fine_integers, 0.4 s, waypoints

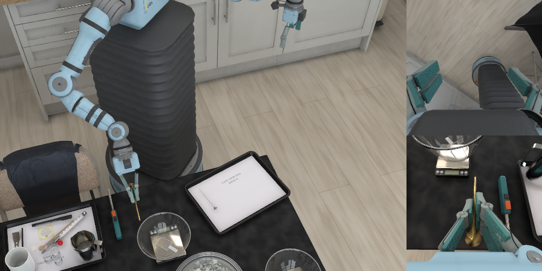R 320 -574 73, 49 -49 -72, -70 -71 0, 4. L 553 212 287, 0 0 -100, 0 -100 0, 120. Camera 964 -1294 1490, -30 58 -76, 89 46 0
32023,-57394,7250,24755,-10179,9979,389,55255,21164,28675,-31406,13,21,12000

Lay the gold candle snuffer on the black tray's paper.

35197,-53153,9751,24680,-10278,9943,0,55261,21177,28674,-31410,13,15,12000
